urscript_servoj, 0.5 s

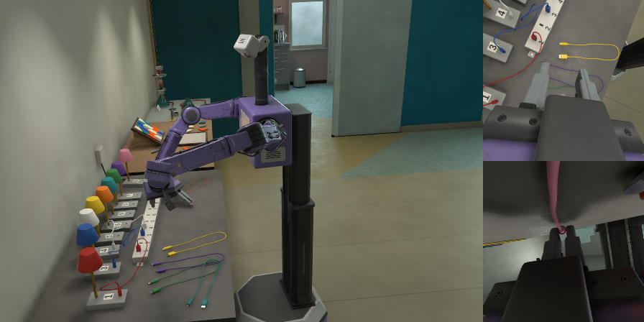R joints 95 -3 13 64 50 -91 56, 416 -53 846, -67 47 -57, -57 -82 0, 10. L joints 133 61 27 60 12 -107 -64, 528 469 1116, 6 -63 -77, -99 -16 5, 40. Torso joints 816. Base. Camera 470 1820 1757, -16 -92 -36, -98 19 -4
servoj([1.6597, -0.0585, 0.2221, 1.1085, 0.8750, -1.5892, 0.9773]) # right
rq_move(227) # right
servoj([2.3253, 1.0632, 0.4724, 1.0474, 0.2098, -1.8743, -1.1156]) # left
rq_move(147) # left
set_torso([0.816])
set_base([0.000, 0.000, 0.0000])

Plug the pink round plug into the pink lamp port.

servoj([1.8609, -0.0376, 0.2454, 1.2949, 0.8594, -1.5649, 0.9598]) # right
rq_move(255) # right
servoj([2.3236, 1.0618, 0.4729, 1.0459, 0.2109, -1.8745, -1.1158]) # left
